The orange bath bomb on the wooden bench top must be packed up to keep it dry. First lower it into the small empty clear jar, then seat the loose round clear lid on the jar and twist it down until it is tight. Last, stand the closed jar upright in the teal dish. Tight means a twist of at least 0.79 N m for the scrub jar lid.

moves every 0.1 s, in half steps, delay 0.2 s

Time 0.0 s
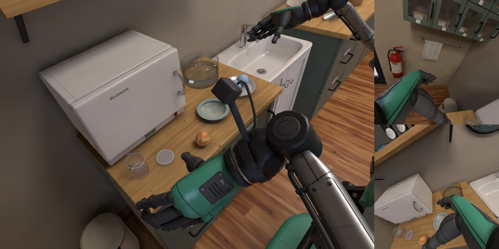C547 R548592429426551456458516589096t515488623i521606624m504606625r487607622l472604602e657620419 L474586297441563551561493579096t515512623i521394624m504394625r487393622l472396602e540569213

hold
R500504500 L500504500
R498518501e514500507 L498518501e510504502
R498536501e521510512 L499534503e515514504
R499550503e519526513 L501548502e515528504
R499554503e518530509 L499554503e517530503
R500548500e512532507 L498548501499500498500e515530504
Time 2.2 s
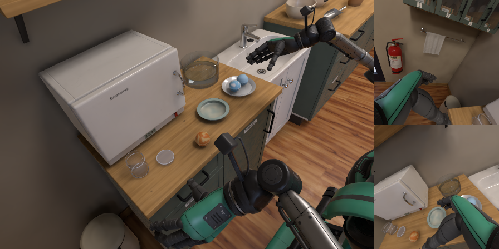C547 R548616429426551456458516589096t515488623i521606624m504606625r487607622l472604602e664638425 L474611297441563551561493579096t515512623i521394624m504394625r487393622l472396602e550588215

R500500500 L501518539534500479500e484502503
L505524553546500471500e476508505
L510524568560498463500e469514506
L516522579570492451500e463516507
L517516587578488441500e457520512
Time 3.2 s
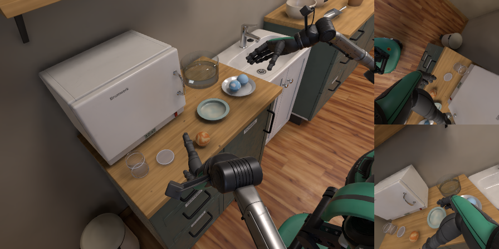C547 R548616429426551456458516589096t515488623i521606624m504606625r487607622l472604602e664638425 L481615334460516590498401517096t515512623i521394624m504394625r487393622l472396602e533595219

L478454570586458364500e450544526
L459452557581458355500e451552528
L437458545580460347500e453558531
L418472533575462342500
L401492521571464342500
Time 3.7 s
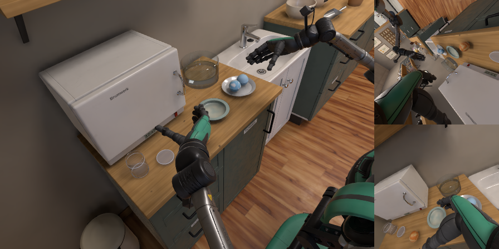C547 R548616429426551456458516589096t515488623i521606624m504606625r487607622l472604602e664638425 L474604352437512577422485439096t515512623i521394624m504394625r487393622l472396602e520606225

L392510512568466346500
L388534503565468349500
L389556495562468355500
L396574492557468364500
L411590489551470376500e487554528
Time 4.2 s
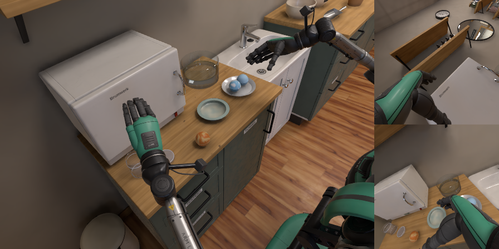C547 R548617429426551456458516589096t515488623i521606624m504606625r487607622l472604602e664638425 L451606355455544578500587451096t515512623i521394624m504394625r487393622l472396602e511621233

L425596487547472389500e492548524
L441598488540472403500e496542520
L457592489531474416500e499536516
L471580490525478432500e499530516
L481562493518484449500
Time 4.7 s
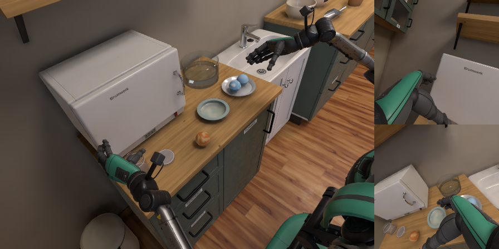C547 R548617429426551456458516589096t515488623i521606624m504606625r487607622l472604602e664638425 L429630353483537591590543500096t515512623i521394624m504394625r487393622l472396602e508634240

L488542494512488465500
L496522497505494482500
L499508498502498495500
hold
L500500500
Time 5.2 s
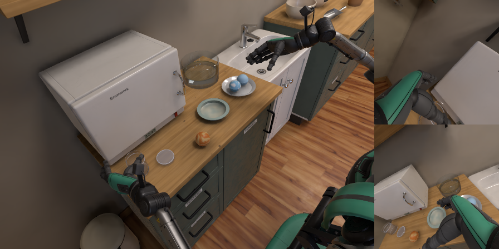C547 R548617429426551456458516589096t515488623i521606624m504606625r487607622l472604602e664638425 L425645351485529594599500516096t515512623i521394624m504394625r487393622l472396602e508639243

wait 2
R497498495496498502500
R492496484489496505500
R484492472480494509500e496502502
R477488458468492513500e496500502
R474482446457490516500e492504502
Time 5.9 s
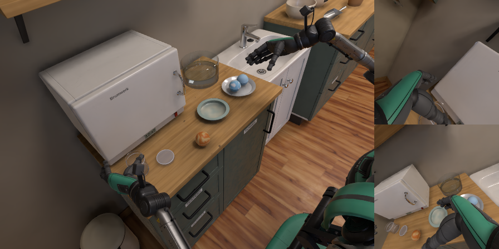C547 R547616428426548453456519588096t515488623i521606624m504606625r487607622l472604602e663639425 L425645351485529594599500516096t515512623i521394624m504394625r487393622l472396602e508640243

R472474436445486520500e489506501
R470468432434484520500e487508500
R472458432423484519500e485506501
R474452432410484516500e482510500
R478444440399482515500e480514501
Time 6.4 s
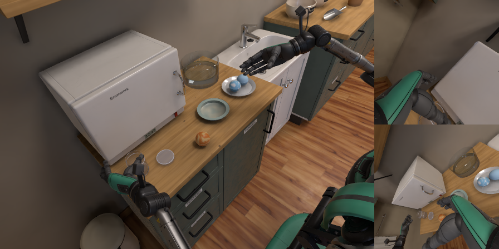C547 R540609412427511432443546568096t515488623i521606624m504606625r487607622l472604602e661639425 L424644351485529594599500516096t515512623i521394624m504394625r487393622l472396602e508640243

R478438453388482511500e478512500
R478440473376482504500e475512499
R476436496364480499500e471512499
R468442522353478493500e464512499
R457456545344478488500e457510498
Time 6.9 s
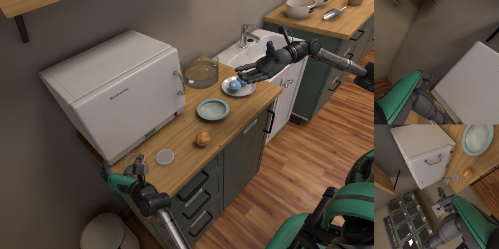C547 R534593399438446443432573505096t515488623i521606624m504606625r487607622l472604602e655642425 L424645351485529594599500516096t515512623i521394624m504394625r487393622l472396602e508640243

R447482556337476483500
R441514557335476479500
R436548551336476477500
R432578539337478474500
R433602517339482470500e452504492
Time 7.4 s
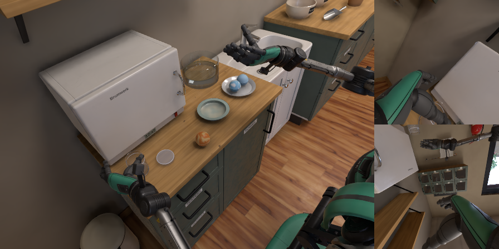C547 R521583413430442541449502414096t515488623i521606624m504606625r487607622l472604602e644644425 L424645351485529594599500516096t515512623i521394624m504394625r487393622l472396602e508640243

R440620495347490467500e457496494
R452628474356496463500e459494493
R466626456366502462500e458494491
R479614446380510462500e458494491
R488594443396516463500e458490491
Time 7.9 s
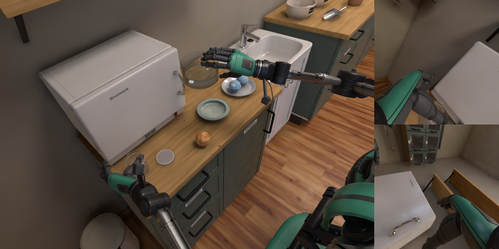C547 R505611417420534550446423465096t515488623i521606624m504606625r487607622l472604602e632644422 L424645351485529594599500516096t515512623i521394624m504394625r487393622l472396602e508640243

R496576444412520464500e461486492
R503562445424522466500e464486490
R507554450436522468500e469488491
R512544455449520471500e474488492
R513536463460518472500e477490493
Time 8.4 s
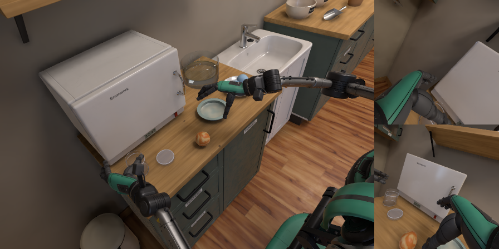C547 R502641399447584490424458549096t515488623i521606624m504606625r487607622l472604602e621642420 L424645351485529594599500516096t515512623i521394624m504394625r487393622l472396602e508640243

R512526470469516477500e481492493
R510518475479512484500e487494495
R508510485486508489500e492494497
R504506494
hold
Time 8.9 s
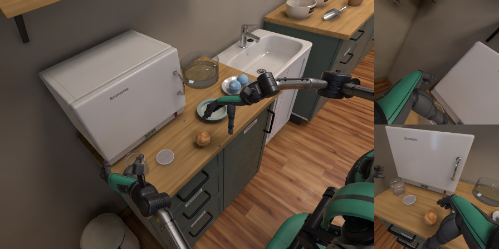C547 R506651389463587467429496570096t515488623i521606624m504606625r487607622l472604602e616640418 L424645351485529594599500516096t515512623i521394624m504394625r487393622l472396602e508640243

hold
hold
R489504501505500496500t500502501i500498501m500498500r500498500l500499501 L504508503t500498501i500502501m500502500r500502500l500501501
R478512504510502493500t500507501i500493501m500492500r500492500l500495503 L506522508t500496501i500505501m500505500r500505500l500503502
R460522510516502488500t500511501i500489501m500488500r500488500l500492504 L509540514m500505500r500505500
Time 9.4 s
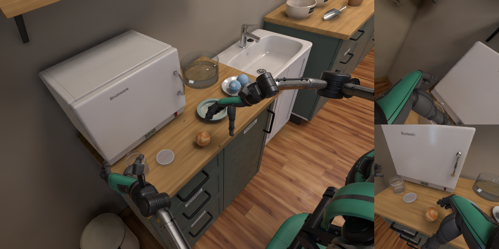C547 R506652388464587465430500571096t515488623i521606624m504606625r487607622l472604602e616640418 L424645351485529594599500516096t515512623i521394624m504394625r487393622l472396602e508640243

R447528514521502483500t500507500i500489500m500488500r500489500l500492504 L511554519t500495501i500505500m500505500r500505500l500503501
R444534513523502483500t500505500i500496500m500495500r500495500l500498501 L511560523t500494501i500502500m500501500l500503502
R451538513522502485500t500505501i500499500r500497500l500498501 L509558524t500484502i500507501m500503500r500502500l500502501
R466540507517500490500t500517501i500493501m500496500l501497501 L508550525t500498500i500502500m500501500l500499500
R481540502511500495500t500504500i500498500m500499500 L503542525t500504499i500499500m500501500l500501500
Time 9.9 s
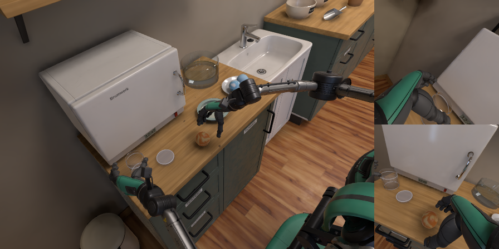C547 R496658391475594479431498572079t515499624i521592625m504593625r488593622l472596607e603635411 L427656355485529594599500516089t515505625i521402625m504400625r488400622l472400605e509648246

R491540500507502497500t500510500i500494500m500496500 L500534524l500501500
R496536500t500493499i500503499m500501500 L499528521
R497526499502500499500m500501500 L499520516
R498516501502500499500 L498514510
R500508500i500501500
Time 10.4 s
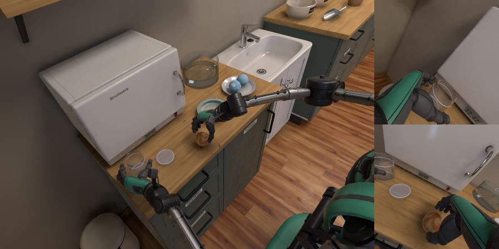C547 R490669392481597488431495572064t515510625i521588626m504590625r488592622l473593608e598637406 L427667362485529594599500516088t515504624i521402626m504401625r488401622l472402605e511657253

hold
hold
hold
R500502500t500507500i500493500m500494500r500494500l500490502
Rt500512500i500488500m500489500r500489500l500484502
Rt500513500i500487500m500488500r500488500l500485501 L500500500
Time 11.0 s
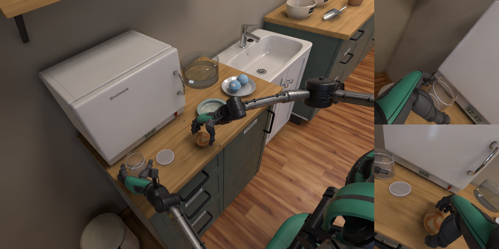C547 R490672392481598489431495572074t515503624i521591625m504591625r488592622l473593608e598638406 L427669363485529594599500516088t515504624i521402626m504401625r488401622l472401605e511659255

Rt500511500i500488500m500488500r500488500l500490500
Rt500510500i500488500m500488500r500488500l500490500
R502500499t500501500i500499500m500500499r500495500l500500499
Rt500507499i500499499m500501499l500503500
Rt500514498i500497499m500500499
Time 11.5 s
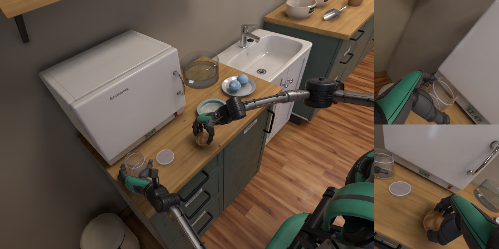C547 R490672392481598489431495572047t515514625i521576626m504577626r488574622l473572610e598638405 L427669363485529594599500516088t515504624i521402626m504401625r488401622l472401605e511659255

R500500500t500514498i500494499m500497499
Rt500514498i499491499m500493499r500499500l500499500
R500498500r500498500l500497500e500492504 Lt500497500i500502500m500503500r500503500l501514504
R503488501499500503500t501514498 L503498501t500492500i500508500m500509500r500508500l501520504e496494497
R505474502497502504500i500491499 Lt500488500i500511500m500512500r500512500l500520503
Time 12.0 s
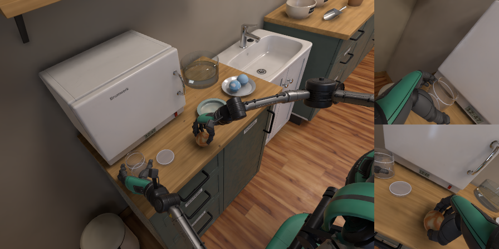C547 R490672392481598489431495572047t515516624i521577625m504579625r488573622l473575610e598638405 L427669363485529594599500516088t515504624i521402626m504401625r488401622l472402605e511659255

R508450503494504510500 L503496501t500489500i500511500m500512500r500512500l500514501
R513434505491506513500 Lt500489500i500511500m500512500r500512500l500506500
R521428508488510517500 Lt500501500i500511500m500501500r500512500l500503500
R527430509484512521500 L500498500t499500500i500499500m500500499r500504500l500492500
R533436513482512522500 Lt500481499i500504499m500503499r500501500
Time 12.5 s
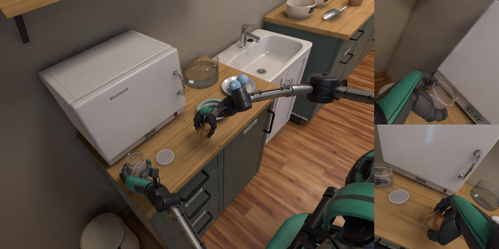C547 R492661393473595485434494575046t515516624i521576625m504578625r488571622l473573610e600635409 L427669363485529594599500516062t516494625i521417626m504416626r488418622l472427609e511658255

R535442512482512522500 Lt502461494i500512498m500509499r500501500
R527458509486508518500e533502522 Lt503454489i499522496m500512498r500507499l500499500
R516472506490506511500 Lt502457489i499524496m500514498l500502500
R507484501 Lt502456488i499527495m500517497
Li500527495r501508499
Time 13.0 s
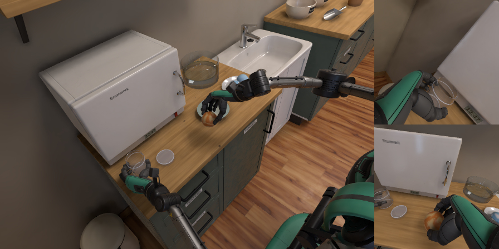C547 R499646395454585475443494582046t515516624i521576625m504578625r488571622l473573610e610637416 L427669363485529594599500516059t517490625i521417625m504415625r487418622l472419609e511658255

R500500500500500500500 Lt501456487l500502500
Lt501455487r501508499
hold
Ll500502500
L502498499
R502496499499500503500 L502490499497500504500
R503494501498502505500 L504482500495500507500t500455487l500499500
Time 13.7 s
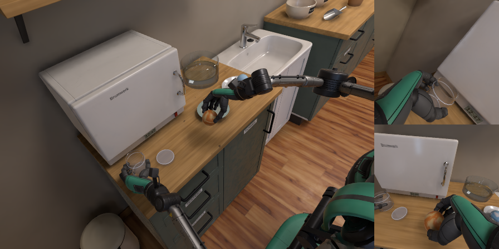C547 R500645395453584474444495583046t515516624i521576625m504578625r488571622l473573610e611637416 L427669363485529594599500516058t517491625i521418625m504416625r487419622l472423609e511658255

R505492502495504507500 L515468504493502514500
R506490504492506511500 L531464509490502520500
R509490505493506512500 L552470520486504522500
R509490505491506513500 L568478527486504522500
R505488502490506511500 L578482534487504524500e516522501
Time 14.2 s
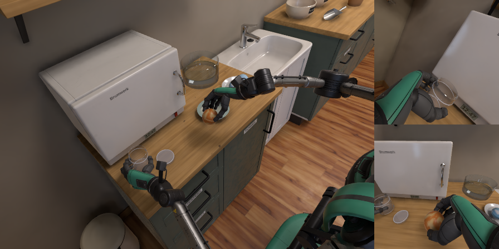C547 R500643396447580472448495585046t515516624i521576625m504578625r488571622l473573610e613638417 L432663365482534592598513515058t516491625i521418625m504417625r487419622l472423609e511658253

R506490504490506511500 L583486535488502526500e516524506
R508488503491506513500 L586490536487504524500
R508490503491506513500 L586490536487504524500
R506490504491506513500 L586490536487504524500
R506492504490506511500 L586490536487504524500e509522520
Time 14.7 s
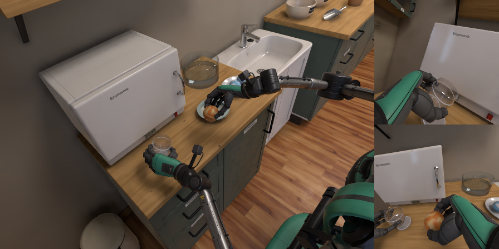C547 R501640397436571469453497588046t515516624i521576625m504578625r488571622l473573610e617642418 L453659374476541588593536509058t516491625i521418625m504417625r487419622l472423609e515663254

R504494500492506511500 L584488537487504524500e507518523
R502496499492506511500 L584488537487504524500e507518528
R496502497491506513500 L581490535486504522500t499455487i499525495m501515497l500501500e508518530
R496508495491506513500 L575492531488504521500e508518530
R496508495493506508500 L558494523493502517500e507512523
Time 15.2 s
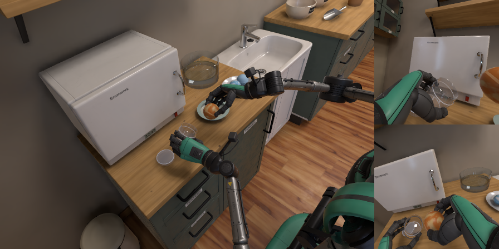C547 R502639397428560467458499591046t515516624i521576625m504578625r488571622l473573610e620646418 L476657383468546583582557500058t516491625i521418625m504417625r487419622l472423609e518669260

R496504497495504504500 L538496515495502509500e503508516
L517496507497502504500e502504508
L506500504
hold
R500498500
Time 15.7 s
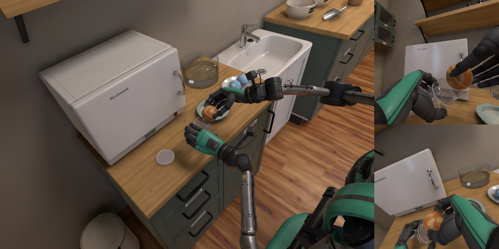C547 R501640396423555467461502592046t515516624i521576625m504578625r488571622l473573610e620650416 L487656388465547581576565495058t514491624i520419625m504417625r487419622l472424609e519673266

hold
hold
R493508495
R489518490
R486522489
R486522489
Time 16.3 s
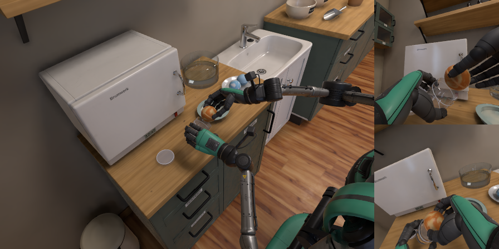C547 R500641396423555467461501592046t515516624i521576625m504578625r488571622l473573610e620650416 L487656388465547581576565495058t514491624i520419625m504417625r487419622l472424609e519673266

R486520489e492502493
R487518491e493502495
R488512494501500502500e493502495
R491510495503498501500
R496504497509490505500
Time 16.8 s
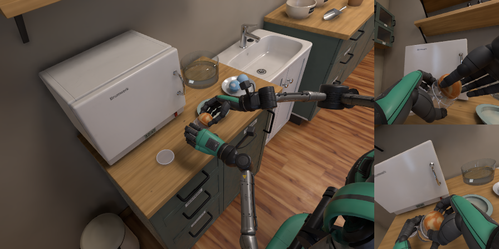C547 R496647393423555467461501592046t515516624i521576625m504578625r488571622l473573610e617651414 L487656388465547581576565495058t514491624i520419625m504417625r487419622l472424609e519673266

R499502498517480507500t500515498m501494499 Lt503455488l500499500
R499500498514484507500
hold
hold
hold
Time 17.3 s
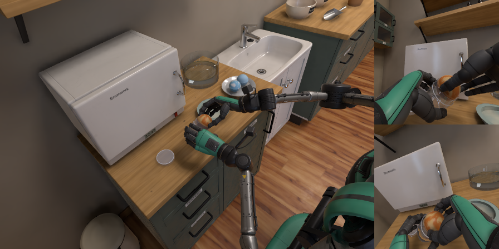C547 R495647393424555464453491588046t514516624i521576625m504578625r488571622l473573610e620652415 L486656388465548581576564495058t515491625i520419625m504417625r487419622l472423609e519673266

R499500498506492504500
R500500500512486506500
R500500500510488506500
R499498498506492504500
R499500498503494501500
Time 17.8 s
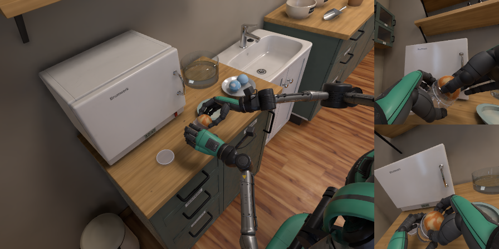C547 R495648393425555463448486585046t514516624i521576625m504578625r488571622l473573610e621652416 L486656388465548580576564495058t515491625i520419625m504417625r487419621l472423609e519673266

hold
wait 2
Rt501508499i500496499m500497499
Rt500501500i500500501m500499500
Rt500499500i500501500m500501500r500501500l500501500
Rt500499500i500501500m500502500r500502500l500502500
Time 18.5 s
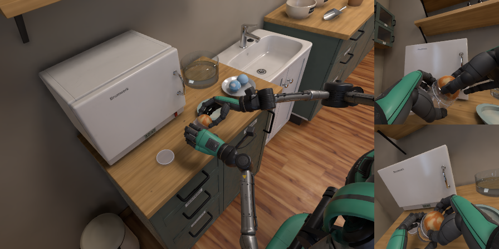C547 R495648393426555461445483582047t515515624i521576625m504578625r488571622l473573610e622651416 L486656388465548581576564495058t515491625i520419625m504417625r487419621l472423609e519673266

Rt500498500i500502500m500503500r500503500l500503500
Rt500497500i500503500m500503500r500504500l500504500
Rt500496500i500505500r500507500l500506500
Rr500507500l500506500
hold
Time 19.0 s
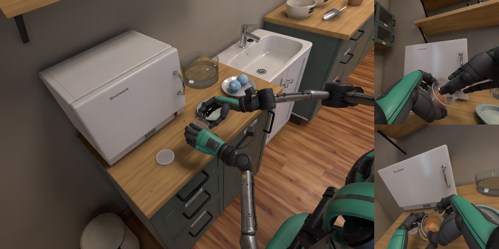C547 R495648393426554461445483582052t514513624i521579626m504582625r488574621l473576610e622651416 L487656388465548581576564495058t515491625i520419625m504417625r487419621l472423609e519673266

Rr500504500l500504500
Rt501501500l500503500
R503498501
R503496501
hold
hold
